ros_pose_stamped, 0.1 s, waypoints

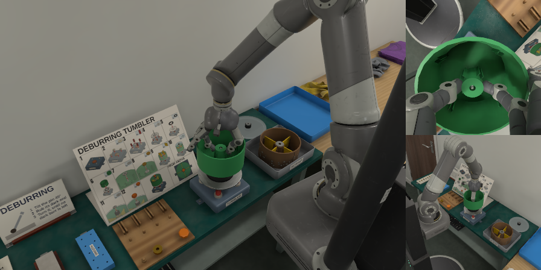R 493 88 1024, 0 1 -100, 71 70 0, 32, tips 0 -30 175, 30 102 173, 0 25 177, -30 99 175. Base. Camera -245 574 1812, 67 -38 -64, -49 -87 -1
pose: {position: {x: 0.4928, y: 0.0883, z: 1.0237}, orientation: {x: -0.385, y: -0.923, z: -0.004, w: 0.003}}
gripper: {position: 0.0325}
thumb: {thumb_x: 0.0000, thumb_y: -0.0305, thumb_z: 0.1751}
index: {index_x: 0.0303, index_y: 0.1022, index_z: 0.1733}
middle: {middle_x: 0.0000, middle_y: 0.0253, middle_z: 0.1770}
ring: {ring_x: -0.0303, ring_y: 0.0989, ring_z: 0.1745}
base: {forward: 0.0000, left: 0.0000, turn_left: 0.000}

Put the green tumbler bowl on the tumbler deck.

pose: {position: {x: 0.4930, y: 0.0886, z: 0.9940}, orientation: {x: -0.390, y: -0.921, z: 0.001, w: 0.000}}
gripper: {position: 0.0175}
thumb: {thumb_x: 0.0000, thumb_y: -0.0055, thumb_z: 0.1658}
index: {index_x: 0.0303, index_y: 0.0995, index_z: 0.1751}
middle: {middle_x: 0.0000, middle_y: -0.0115, middle_z: 0.1597}
ring: {ring_x: -0.0303, ring_y: 0.0950, ring_z: 0.1762}
base: {forward: 0.0009, left: 0.0000, turn_left: -0.001}
